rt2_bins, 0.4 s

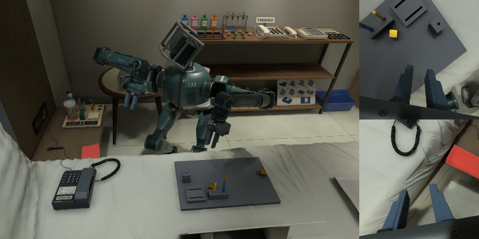R 415 -179 816, 46 -13 -88, -27 -96 0, 32. L 510 262 779, 21 -10 -97, -45 -89 0, 20. Base. Camera 1405 378 1547, -78 -23 -59, -31 95 4

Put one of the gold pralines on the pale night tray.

0 128 128 128 128 128 128 180 182 172 116 132 125 173 209 128 128 128
